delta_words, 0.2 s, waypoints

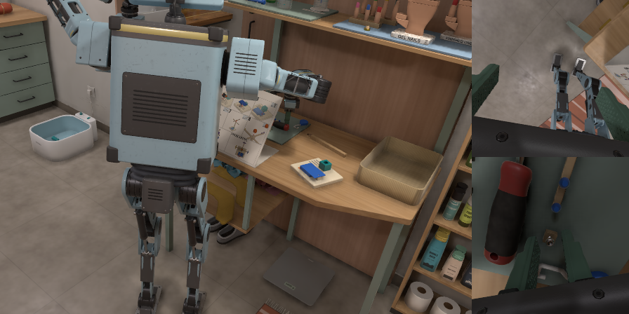R 319 865 1755, 1 100 0, 10 0 100, 26. L -397 542 1709, 0 100 0, 99 0 -10, 110. Base. Camera 900, 4 53 85, 100 -8 0

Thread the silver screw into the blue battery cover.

R close 11 L near 1 tipaway 0 B500500500
